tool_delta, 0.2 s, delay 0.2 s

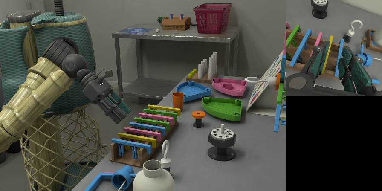R -97 455 1014, 67 67 -31, -41 -1 -91, 31. Camera 615, -2 36 93, 100 5 0

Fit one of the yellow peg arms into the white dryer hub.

R498496526
